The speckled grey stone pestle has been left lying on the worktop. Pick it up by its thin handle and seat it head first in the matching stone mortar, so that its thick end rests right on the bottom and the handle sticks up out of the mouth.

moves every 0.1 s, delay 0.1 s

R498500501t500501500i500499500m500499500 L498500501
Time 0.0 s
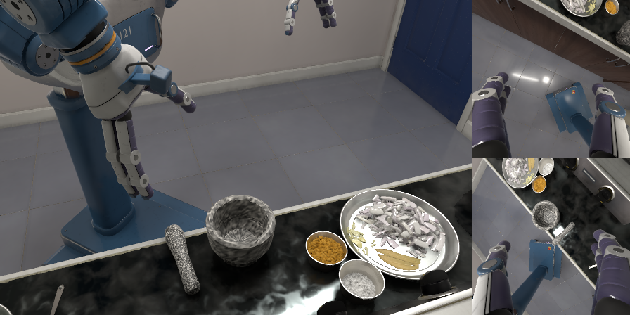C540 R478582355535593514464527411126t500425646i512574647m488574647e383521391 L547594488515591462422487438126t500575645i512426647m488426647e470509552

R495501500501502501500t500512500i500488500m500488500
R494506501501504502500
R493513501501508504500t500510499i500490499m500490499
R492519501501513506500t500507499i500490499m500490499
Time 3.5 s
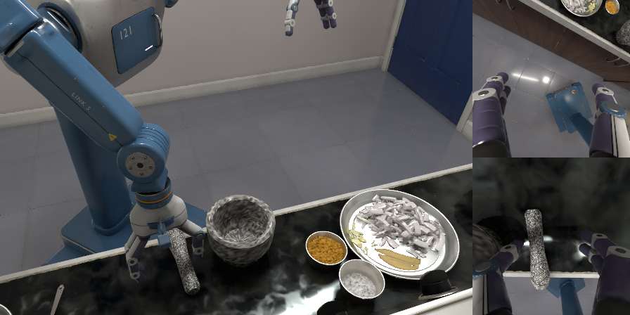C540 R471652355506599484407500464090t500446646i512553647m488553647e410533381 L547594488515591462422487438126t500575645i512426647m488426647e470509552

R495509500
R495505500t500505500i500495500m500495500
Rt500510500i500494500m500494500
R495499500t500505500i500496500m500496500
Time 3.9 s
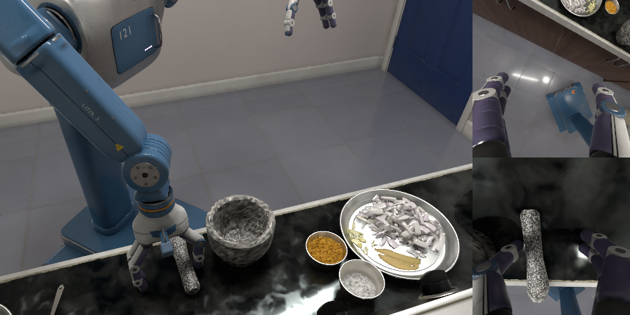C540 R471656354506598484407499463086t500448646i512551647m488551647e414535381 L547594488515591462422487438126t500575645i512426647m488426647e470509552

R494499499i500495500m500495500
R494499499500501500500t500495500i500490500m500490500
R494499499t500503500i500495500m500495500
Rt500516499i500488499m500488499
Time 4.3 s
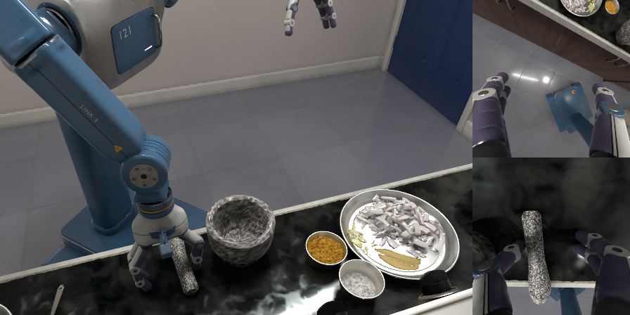C540 R471656354506598484407500464076t500450646i512543647m488543647e413536380 L547594488515591462422487438126t500575645i512426647m488426647e470509552

R494499499t500510500i500495500m500495500
Rt500499500i500490500m500490500
R494499499t500504500i500495500m500495500
Rt500516497i500489498m500489498
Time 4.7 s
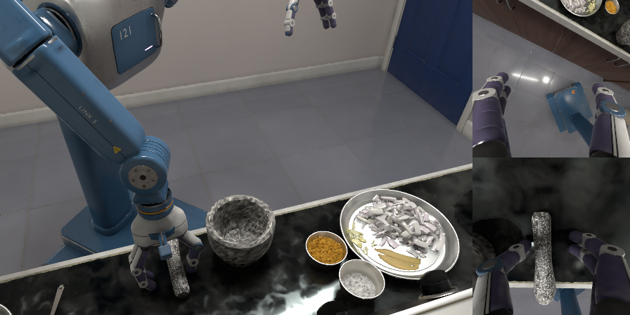C540 R471656353506598484407500464059t500458646i512534647m488534647e413536380 L547594488515591462422487438126t500575645i512426647m488426647e470509552

R494499500t500505500i500495500m500495500
R494499500t500505500i500496500m500496500
Rt500496501i500497501m500497501
R495499500i500496501m500496501
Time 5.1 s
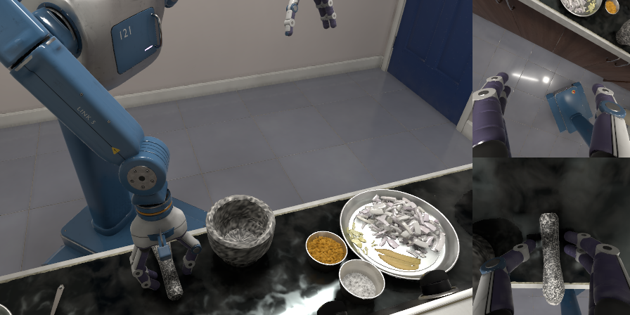C540 R471656353506598484407500464044t500467645i512528646m488528646e412536380 L547594488515591462422487438126t500575645i512426647m488426647e470509552

Ri500496500m500496500
Rt500508499i500496499m500495499
Rt500523494i500486496m500486496
Rt500504500i500496500m500496500
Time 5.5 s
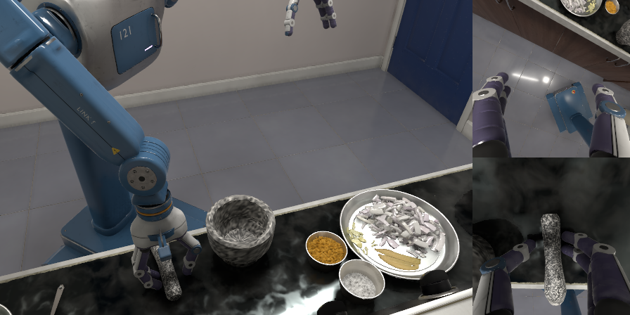C540 R471656353506598484407500464037t500469645i512523646m488523646e412536380 L547594488515591462422487438126t500575645i512426647m488426647e470509552

Rt500502501i500498501m500498501
Rt500504500i500498500m500497500
Rt500520493i500486495m500486495
Rt500531485i500477490m500477490
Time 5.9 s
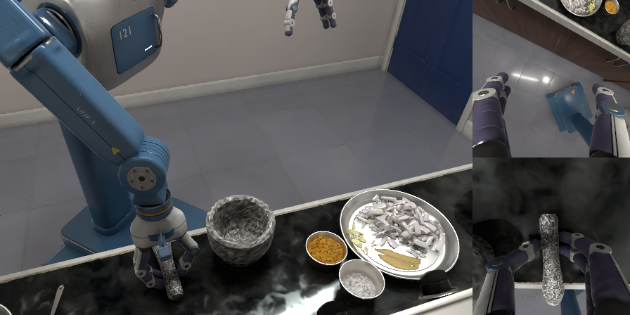C540 R471656353506598484407500464024t500478644i512519646m488518646e412536380 L547594488515591462422487438126t500575645i512426647m488426647e470509552

Rt500530485i500476489m500476489
R493495501t500530485i500475489m500474489
R492490500500500500500i500474489
R492479499501499500500m500474488
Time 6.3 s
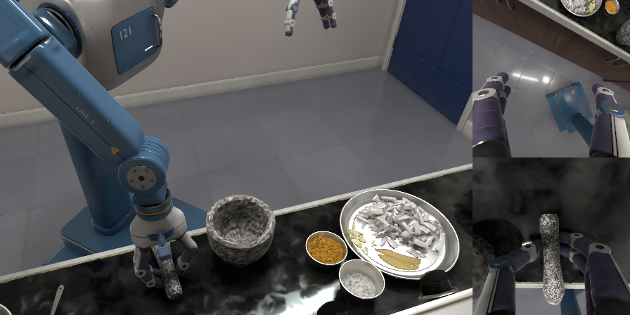C540 R470655352506598484407500464020t500480644i512518645m488517646e412536379 L547594488515591462422487438126t500575645i512426647m488426647e470509552

R492470498502497501500
R497467499505493501500
R503470501508489501500
R508474503509486500500
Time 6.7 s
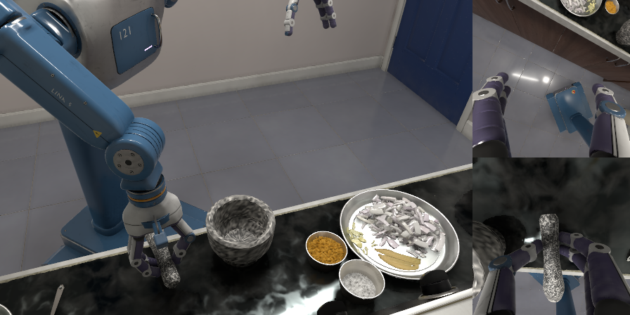C540 R471644352507599489410502457020t500480644i512517645m488517646e404533380 L547594488515591462422487438126t500575645i512426647m488426647e470509552

R511478504510484498500
R514480506511482496500
R516480507511481494500
R519478508511481492500
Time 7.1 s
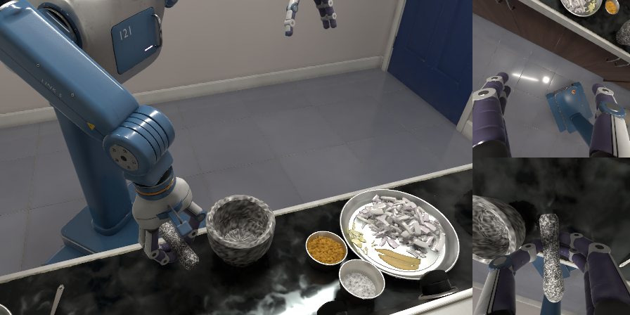C540 R478635354512599506424513437020t500480644i512517645m488517646e405531382 L547594488515591463422487438126t500575645i512426647m488426647e470509552

R521477509510481490500
R522477511509480487500
R522476511509480485500
R521476511507482483500
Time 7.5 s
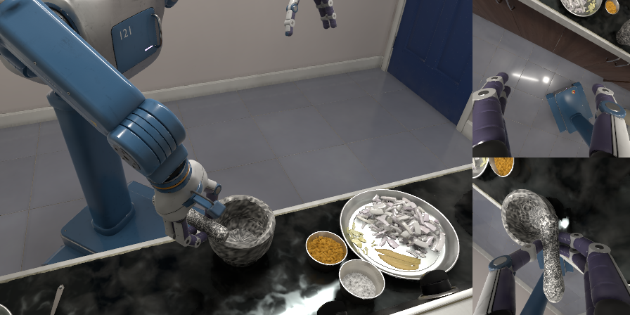C540 R489626359523594525449534421020t500480644i512517645m488517646e410531383 L547594488515591462422487438126t500575645i512426647m488426647e470509552

R520477510505484481500
R519478510504484480500
R518479510502485480500
R516480510501487478500
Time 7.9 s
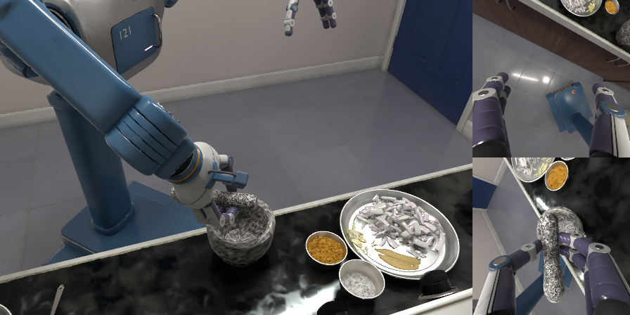C540 R500616363540583539482549414020t500480644i512517645m488517646e411532383 L547594488515591462422487438126t500575645i512426647m488426647e470509552

R513481509499488477500
R510484508497490477500
R509486507495491477500
R507488507494493476500
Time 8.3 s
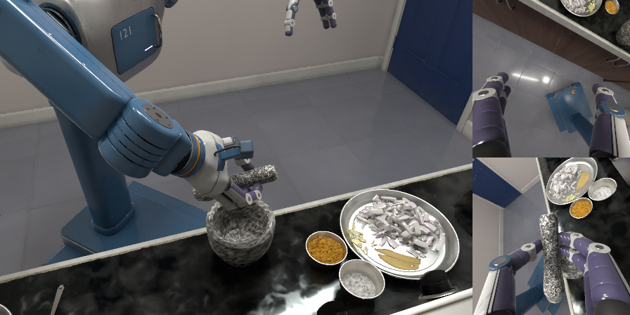C540 R508609367558568545514546412020t500480644i512517645m488517646e408532382 L547594488515591463422487438126t500575645i512426647m488426647e470509552

R504491507493495477500
R501494507491496478500
R499497506490498479500
R498500506490499481500
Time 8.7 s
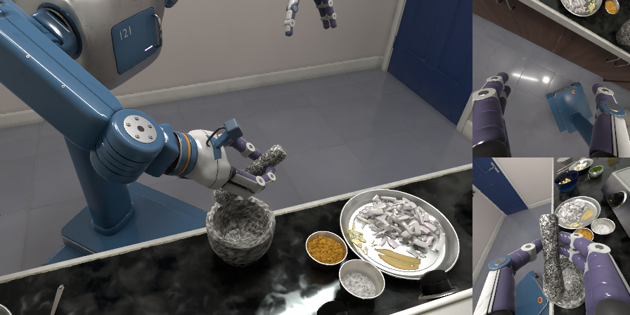C540 R511605370575550544534527410020t500480644i512517645m488517646e402533380 L547594488515591462422487438126t500575645i512426647m488426647e470509552

R497503506490500483500i500475489m500473486
R498505505491501487500
R500508504493501491500
R501508502495501495500
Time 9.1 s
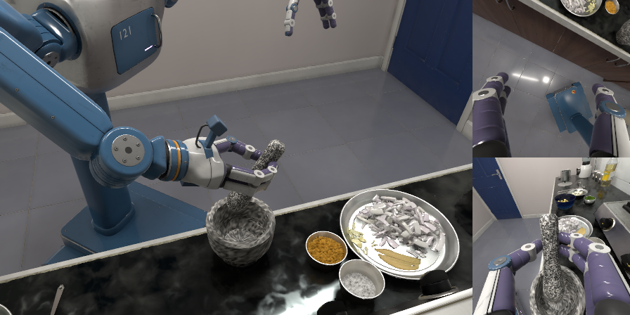C540 R513607373585537538538506408020t500480644i512517645m488517646e398536376 L547594488515591463422487438126t500575645i512426647m488426647e470509552

R500507501497501497500
R498503500
hold
R496498500
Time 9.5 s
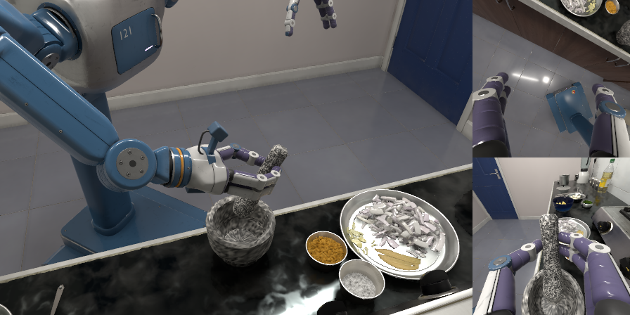C540 R514610373587535536538501407020t500480644i512517645m488517646e400537376 L547594488515591462422487438126t500575645i512426647m488426647e470509552

hold
hold
R495503500
R494509501500500501500
R494518501
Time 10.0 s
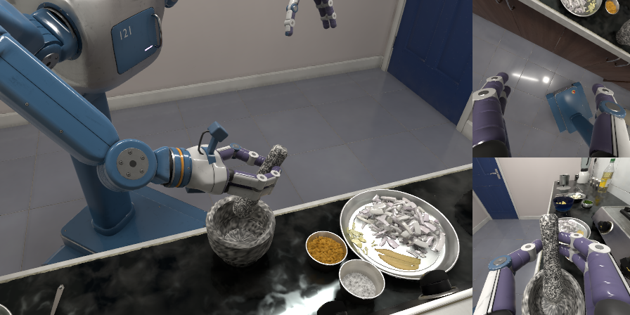C540 R514611373587535536538501408020t500480644i512517645m488517646e401538376 L547594488515591462422487438126t500575645i512426647m488426647e470509552

R495525500499500501500
R496529500
R497528500500501501500
R497522499
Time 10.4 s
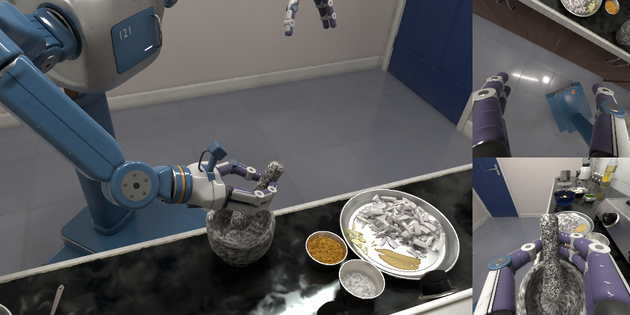C540 R513622374586536536539501408020t500480644i512517645m488517646e406542374 L547594488515591462422487438126t500575645i512426647m488426647e470509552

R496516499
R496510500
R496507500
R496504500
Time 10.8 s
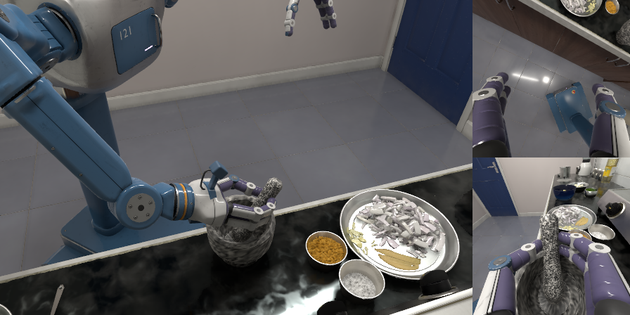C540 R514630374586536536538502408020t500480644i512517645m488517646e411546373 L547594488515591463422487438126t500575645i512426647m488426647e470509552

R497501500
hold
hold
R496498499
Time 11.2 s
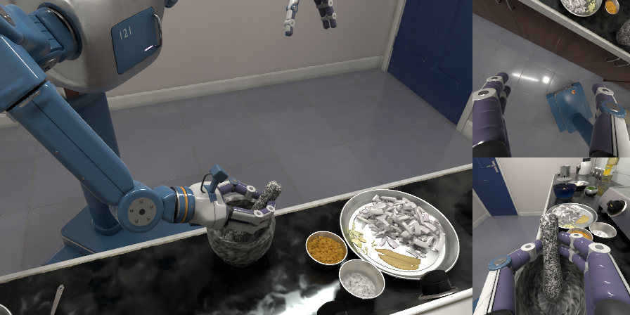C540 R514632374586536536538502408020t500480644i512517645m488517646e412546373 L547594488515591462422487438126t500575645i512426647m488426647e470509552

hold
hold
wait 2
R496497500
hold
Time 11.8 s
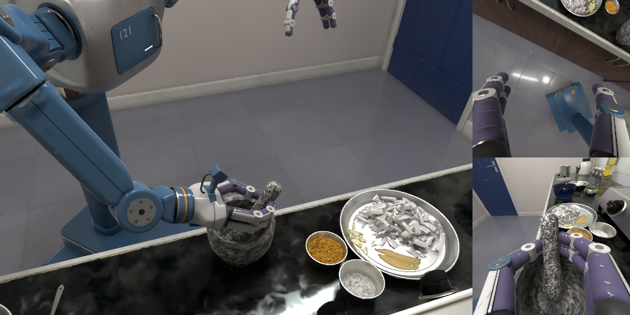C540 R513632374586536536538502408020t500480644i512517645m488517646e412546373 L547594488515591462422487438126t500575645i512426647m488426647e470509552

hold
R496498499
hold
Rt500515494i500487495m500486494
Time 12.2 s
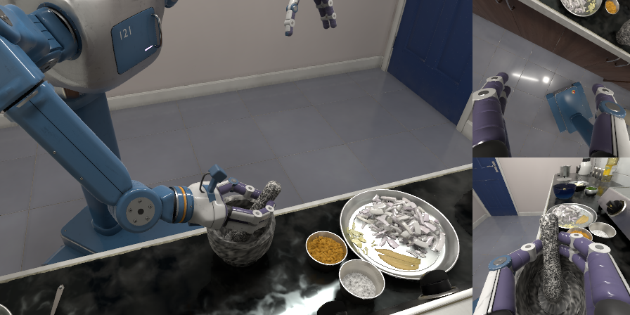C540 R513631374586536536538502408020t500480644i512517645m488517646e411546373 L547594488515591462422487438126t500575645i512426647m488426647e470509552

R496499500t500501500i500499500m500499500
Rt500498500i500502500m500502500
Rt500497500i500504500m500504500
R495497499t500493500i500509500m500510500
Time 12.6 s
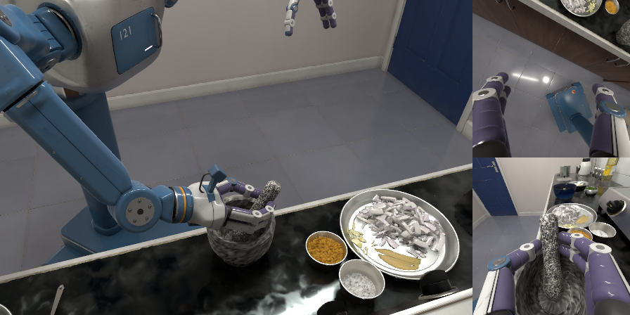C540 R513631374586536536538501408025t500477644i512519646m488519647e411546372 L547594488515591462422487438126t500575645i512426647m488426647e470509552

R493495498t500490501i500510501m500511500
R489490496t500487501i500513501m500513500
R483482493i500511501m500511500
R477472490t500491500i500511500m500510500
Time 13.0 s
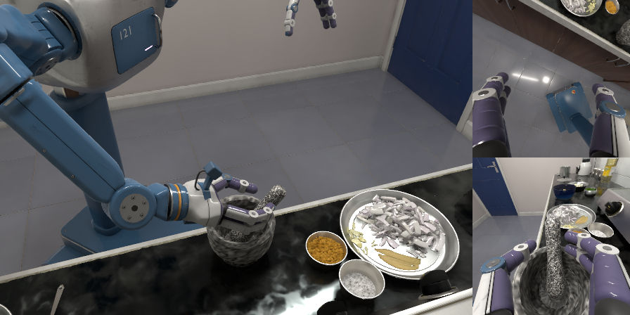C540 R511629373586536536538501408048t500466645i512531647m488531647e407546372 L547594488515591462422487438126t500575645i512426647m488426647e470509552

R472466489t500483500i500519500m500519500
R470463490t500490500i500510500m500510500
R472464492501499501500t500483501i500518500m500517500
R476471494t500483500i500517499m500517499
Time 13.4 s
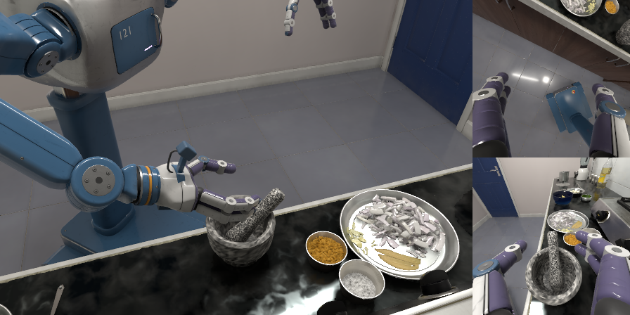C540 R502615369587535535538501407077t500452645i512546647m488547647e384549368 L547594488515591462422487438126t500575645i512426647m488426647e470509552

R480480496m500515500
R484488499i500508499
R486494501500499501500i500503500
hold
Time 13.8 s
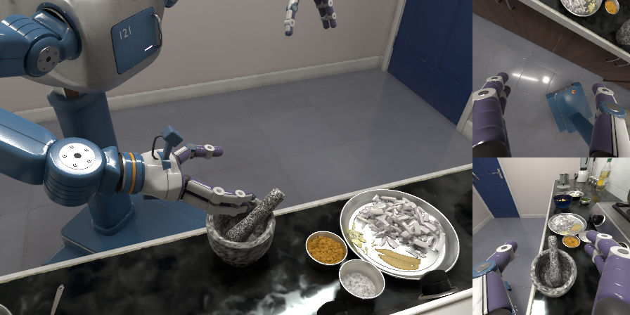C540 R498608367586536536538501408109t500437645i512562646m488563647e372555368 L547594488515591462422487438126t500575645i512426647m488426647e470509552

hold
R489498501
hold
hold
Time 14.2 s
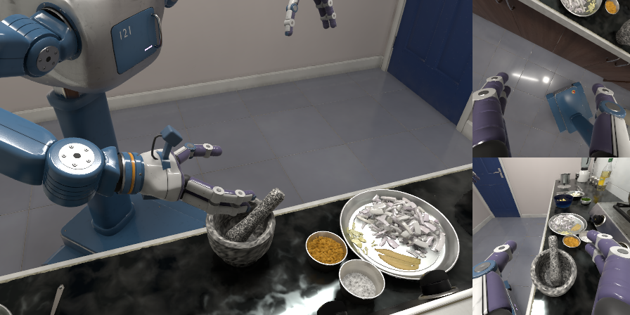C540 R498608367586536537539501408110t500436645i512563647m488563647e372554368 L547594488515591462422487438126t500575645i512426647m488426647e470509552

hold
hold
hold
hold
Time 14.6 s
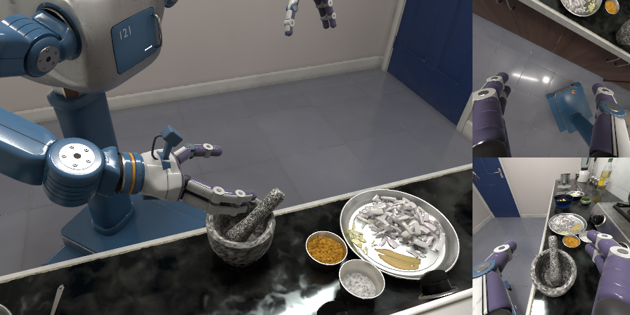C540 R498608367586536537539501408110t500436645i512563647m488563647e372554368 L547594488515591462422487438126t500575645i512426647m488426647e470509552

hold
hold
hold
hold
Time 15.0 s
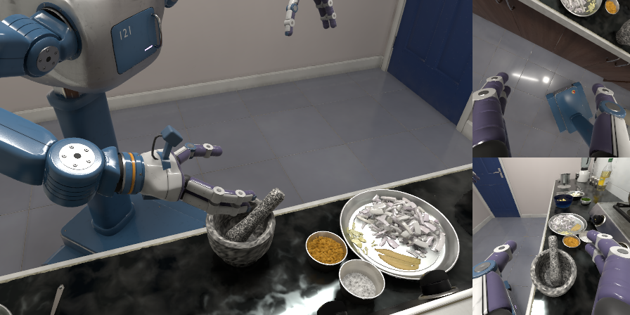C540 R498608367586536537539501408110t500436645i512563647m488563647e372554368 L547594488515591462422487438126t500575645i512426647m488426647e470509552

done
